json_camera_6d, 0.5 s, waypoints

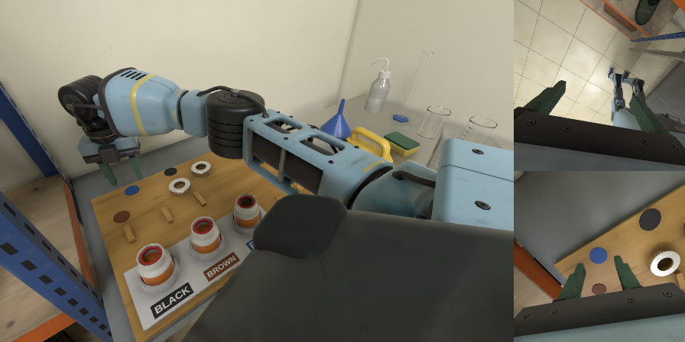R -330 16 598, 1 77 64, 94 -22 26, 50. L -330 301 -113, 0 77 64, 55 -53 64, 110. Base. Head -56 40. Camera 454, 0 -77 -64
{"right": {"position": [-0.330, 0.016, 0.598], "rotation": [-0.339, -0.596, 0.728, 0.941, -0.222, 0.256], "gripper": 0.050}, "left": {"position": [-0.330, 0.301, -0.113], "rotation": [-0.832, -0.354, 0.426, 0.554, -0.531, 0.641], "gripper": 0.110}, "base": [0.000, 0.000, 0.000], "head": [-0.983, 0.693]}

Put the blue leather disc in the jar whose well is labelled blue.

{"right": {"position": [-0.331, 0.043, 0.621], "rotation": [-0.339, -0.598, 0.726, 0.941, -0.222, 0.256], "gripper": 0.050}, "left": {"position": [-0.330, 0.301, -0.113], "rotation": [-0.832, -0.355, 0.426, 0.555, -0.531, 0.641], "gripper": 0.110}, "base": [0.000, 0.000, 0.000], "head": [-0.982, 0.693]}
